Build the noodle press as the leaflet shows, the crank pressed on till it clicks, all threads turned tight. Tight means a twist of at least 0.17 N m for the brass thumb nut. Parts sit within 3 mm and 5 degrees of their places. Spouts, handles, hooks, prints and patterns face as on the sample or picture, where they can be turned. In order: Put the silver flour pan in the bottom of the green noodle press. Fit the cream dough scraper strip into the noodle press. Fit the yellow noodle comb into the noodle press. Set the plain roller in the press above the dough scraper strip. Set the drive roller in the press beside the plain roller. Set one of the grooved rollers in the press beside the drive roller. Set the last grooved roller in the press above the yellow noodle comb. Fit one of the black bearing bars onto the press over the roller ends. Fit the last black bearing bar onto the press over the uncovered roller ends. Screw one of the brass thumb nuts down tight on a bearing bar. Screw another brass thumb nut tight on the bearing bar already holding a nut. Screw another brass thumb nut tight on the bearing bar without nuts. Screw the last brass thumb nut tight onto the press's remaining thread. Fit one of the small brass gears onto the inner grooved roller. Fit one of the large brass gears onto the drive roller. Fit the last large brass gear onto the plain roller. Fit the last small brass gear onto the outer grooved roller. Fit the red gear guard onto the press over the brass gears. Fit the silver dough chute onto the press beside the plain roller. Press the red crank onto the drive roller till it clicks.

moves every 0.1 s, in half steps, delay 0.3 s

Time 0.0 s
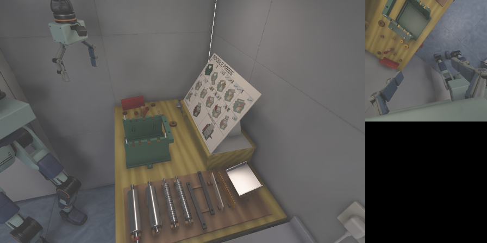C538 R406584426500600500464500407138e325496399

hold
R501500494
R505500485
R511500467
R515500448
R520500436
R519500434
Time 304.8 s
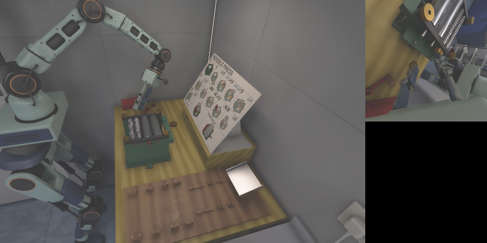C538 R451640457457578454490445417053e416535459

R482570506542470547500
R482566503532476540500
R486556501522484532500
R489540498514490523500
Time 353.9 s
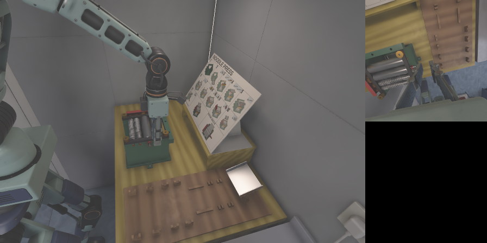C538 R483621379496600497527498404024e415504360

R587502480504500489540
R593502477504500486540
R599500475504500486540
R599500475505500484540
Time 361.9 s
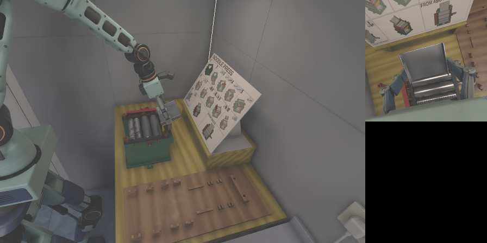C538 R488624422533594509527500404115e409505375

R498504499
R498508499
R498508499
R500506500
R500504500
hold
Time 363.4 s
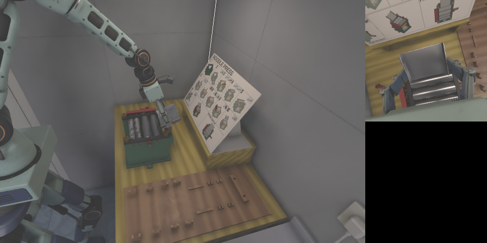C538 R487629422533594509527499404115e411507377

hold
R500500500500500500515
hold
hold
hold
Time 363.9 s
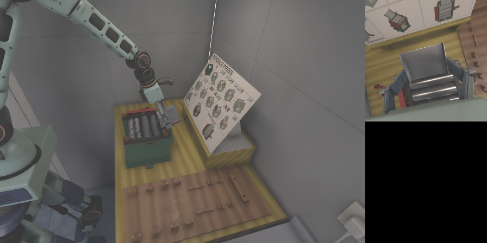C538 R487630422533594509527500404115e411507377

hold
hold
R497488498
R491476499500502500500
R484472507503508502500
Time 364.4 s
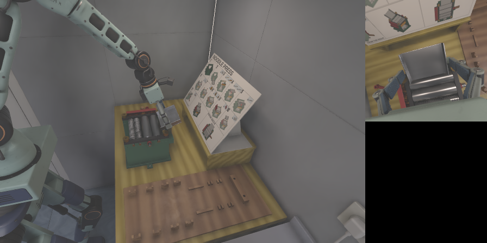C538 R487630422533594509527500404130e411507377

R481476519504516505500
R479486539508528507500
R473496556513540510500
R466502575517552515500
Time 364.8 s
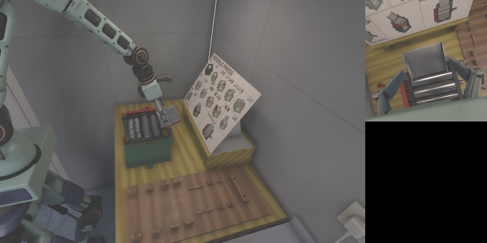C538 R485625423532594509523501403130e408505376

R462500589517562518460
R460502597517570518460
R457502598517572518460
R457500598517572518460
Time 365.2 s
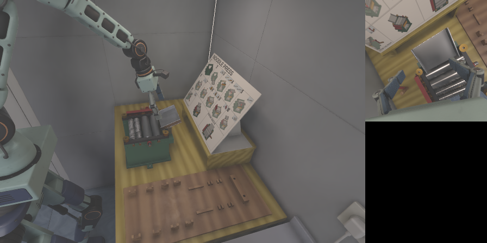C538 R479624437527596509489512401130e407508385

R457500598515572518460
R457508598512572519460
R458518596510570518460
R462534589510566515471
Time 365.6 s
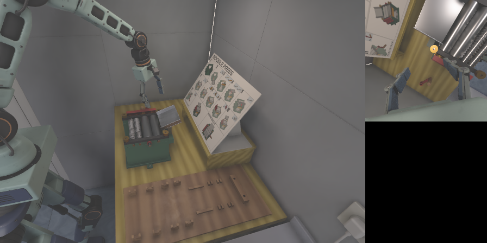C538 R470624458518598508438518424089e405515398

R464550583508562514500
R466566575506556513500
R472576565505550510500
R477582554505542510500
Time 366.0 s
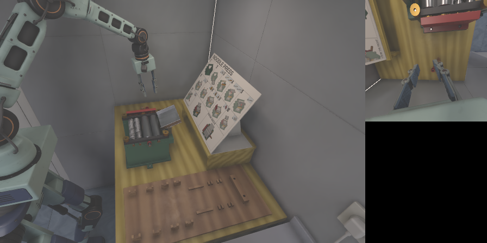C538 R461629478510599507407512466038e404527412

R482582545505534508500
R486576536503528507500
R487570529501524505500
R492550521502516504500
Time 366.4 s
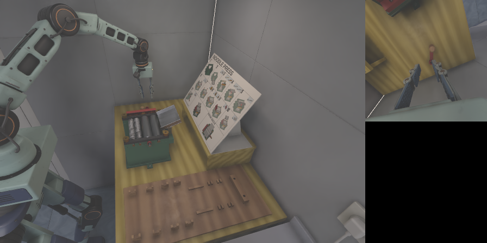C538 R456644491505600507400505498038e405539421

R494532513502510501500
R499514506
hold
R502498501502500501500
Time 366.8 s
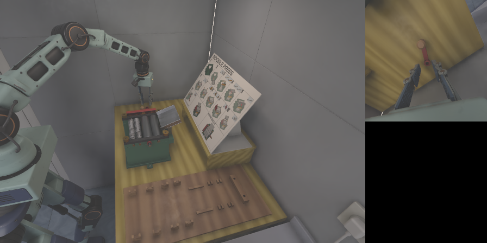C538 R453659498502600508401500517038e406553428

R500498500
hold
hold
hold
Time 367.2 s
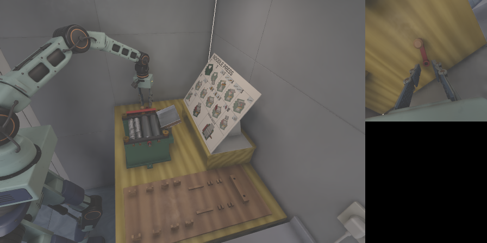C538 R453660499502600508402500518038e406553428

R502510501
R502522501
R501530503
R501532503
R501528503
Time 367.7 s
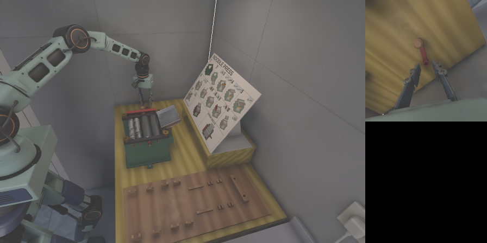C538 R453662499502600508402500518038e407555428

R501522503
R499512502
R500504500
hold
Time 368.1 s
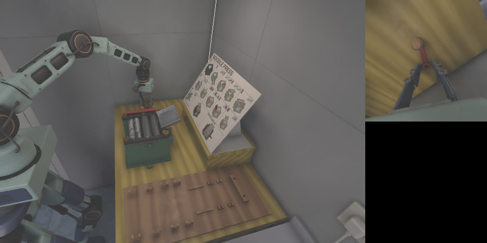C538 R453668499502600508402500518038e408559429

R500500500500500500473
hold
hold
hold
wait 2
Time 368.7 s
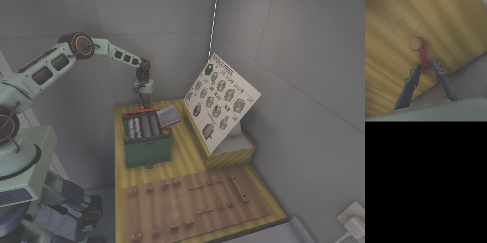C538 R453669499502600508402500518038e408560429

hold
hold
hold
hold
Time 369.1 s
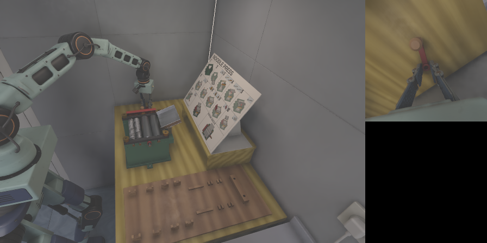C538 R453669499502600508402500518023e408560429

R501488494
R503474488
R506458483
R506452478502498501500
R506440475503498502500
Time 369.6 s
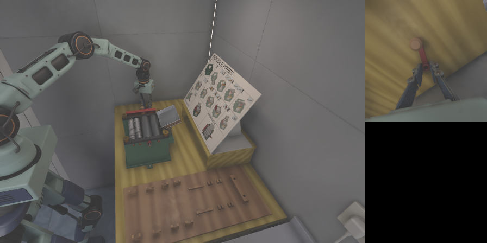C538 R453668499502600508402500518023e407557428

R504428474508498502500
R504414470510496503500
R507402465511496504500
R508396463511496504500
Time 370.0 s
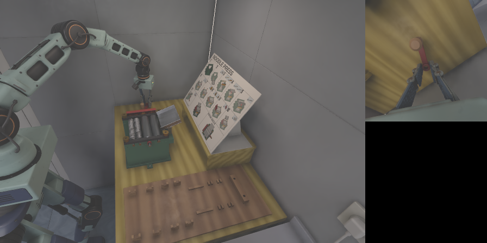C538 R454656494501599511401499517023e407543423

R508398463511494504500
R507400462513494506500
R509400459514496504500
R511400451517494503500
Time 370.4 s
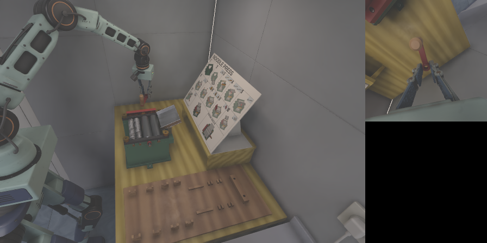C538 R456635486498598521401495514023e407526410

R511408443520492505500
R513420431524492507500
R516430419528492508500
R519446411533490508500
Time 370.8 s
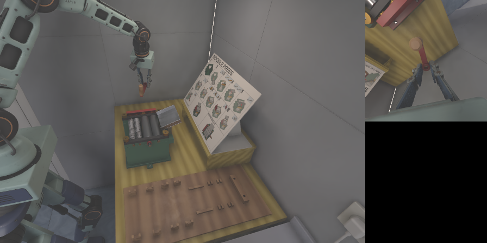C538 R457614476495594533401491508023e406512392

R520462405534490506500
R520478405534490506500
R520488405535490505500
R521496403535490505500
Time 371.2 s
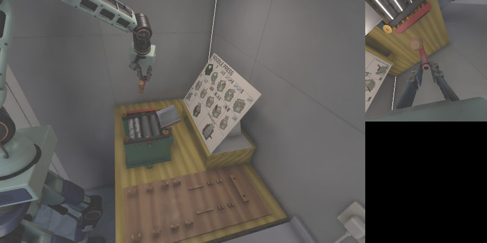C538 R461600458488584553401486499023e406503373

R521498399536490503500
R521498396537492504500
R522498394538492502500
R523500392538492502500
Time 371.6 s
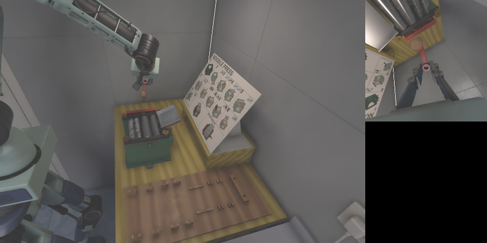C538 R464597440482568571402484490023e409502364

R522502394538492502500
R520510397538494502500
R521522399539496500500
R519540406537496501500
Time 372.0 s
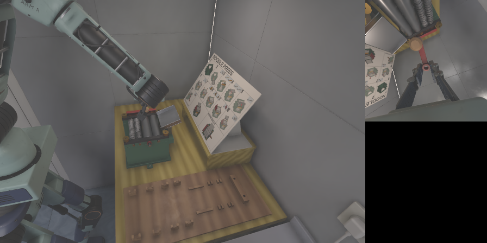C538 R469597414476542588403488480023e425509353

R517558414534496502500
R513578431529498501500e582608430
R510590448525498501500e563612412
R507590465517500499500e544604419
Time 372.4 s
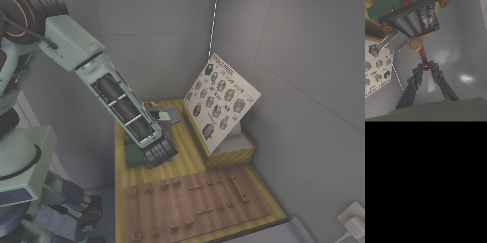C538 R474603393473515595404494474023e444526340

R507588474513502498500
R503590483507500500500
R502590489506500501500e523592470
R500576496506500501500e513584463
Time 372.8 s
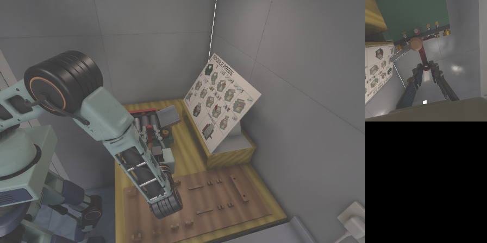C538 R476622382472498596404498472023e455550324

R497558501504502500500
R494536513501502498500
R495516520
R495504516
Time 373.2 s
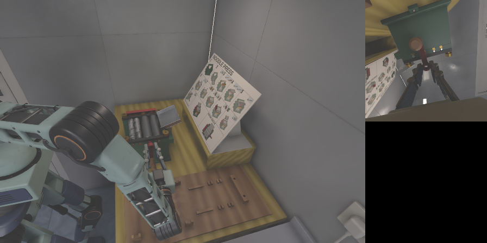C538 R477640380472492595404499471023e459568318

hold
R500500500
hold
hold
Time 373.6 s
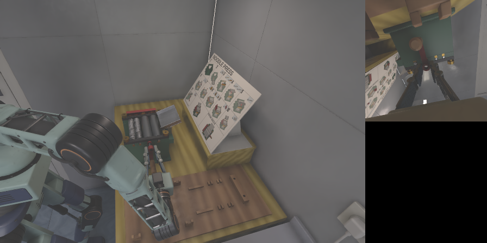C538 R476643383472492596404500472023e460569319

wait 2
R498500503
R496502507500498500500
R496502511
R496500511
R497500510
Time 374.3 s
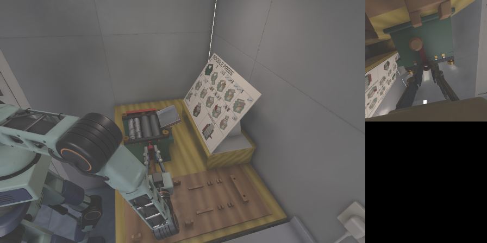C538 R475643383472492596404500472023e460569319

R498500508
R499500506
hold
hold
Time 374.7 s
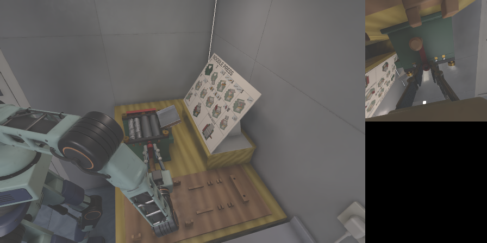C538 R475644385471492595404500471023e460569320

hold
R497500505
R496500511
R496500514
R497500512
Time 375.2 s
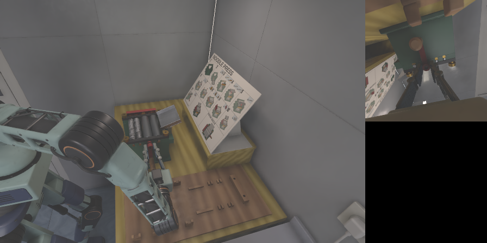C538 R474644386471492595404500471023e460569320

R497500510
R496500511
R496500514
R495500516
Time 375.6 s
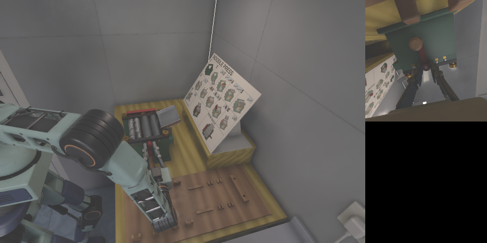C538 R474644388472492596404500472023e460568321

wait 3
R496500511
R498500508
R498500503
R500502500
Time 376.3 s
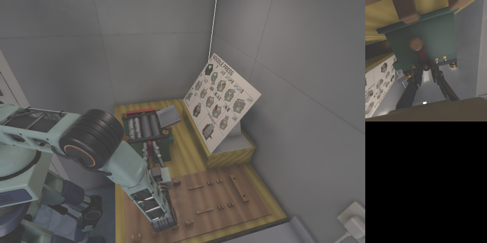C538 R474644388472492596404500472023e460568321

R500502496
R501502494
hold
R501502494
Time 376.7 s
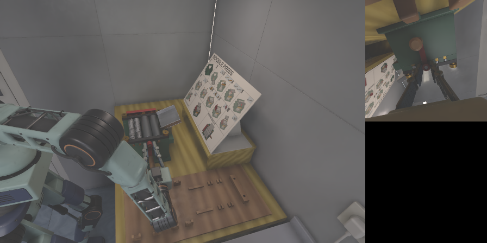C538 R474644388472492596404500472023e460569321

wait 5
R499500497
R500500500
hold
hold
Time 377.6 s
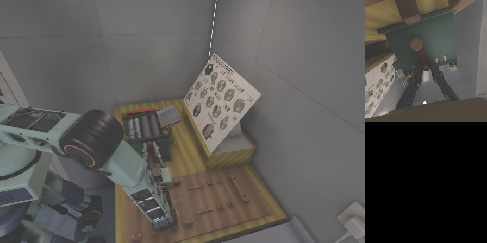C538 R474644388472492596404500471023e460569321

R500502500501500498510
R500502500501500498509
hold
hold
hold
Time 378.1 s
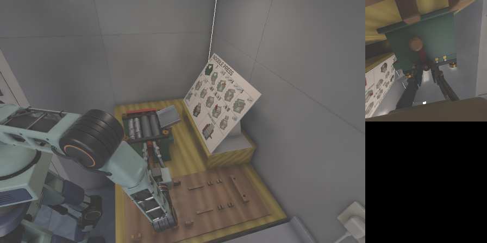C538 R474644388472492595404501471023e460569321

hold
R503500490
R505500480
R508502467
R509500459500500500540
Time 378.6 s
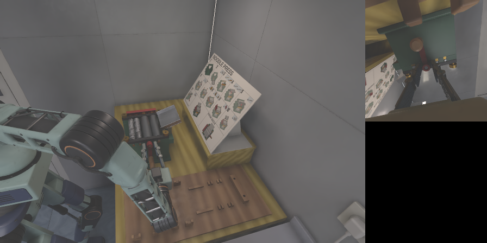C538 R474644388471491595404501471032e460569320

R501488459501500503540
R493474465500500500540
R479458476500498500537
R472450485
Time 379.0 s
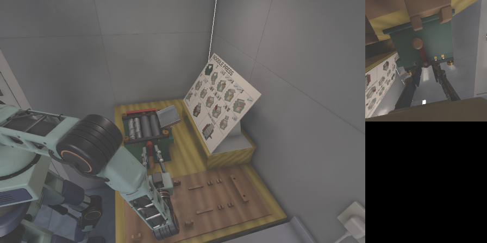C538 R475644380471492595404501471038e459569317

R476458493500500500500
R486474496
R494490499
R498498499
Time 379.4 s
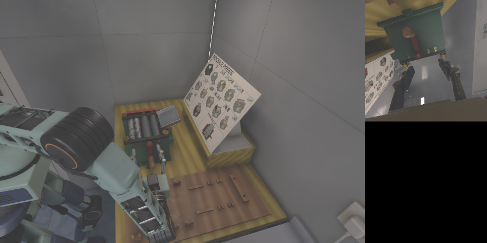C538 R471634375471492595404500471080e456559315

hold
R500500500
hold
hold
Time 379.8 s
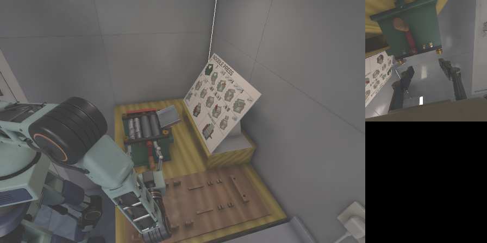C538 R470632375472492595404500471080e455558315

hold
hold
hold
hold
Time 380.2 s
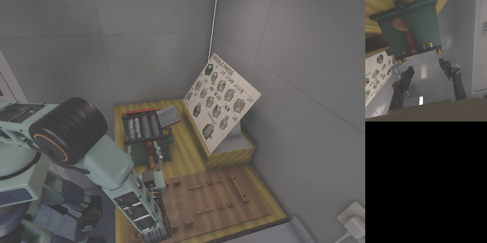C538 R470632375471491595404500471080e455558315

hold
hold
hold
hold
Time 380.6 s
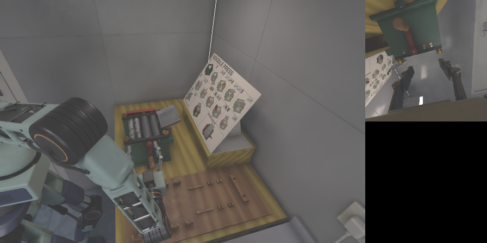C538 R470632375471491595404500471080e455558315

done
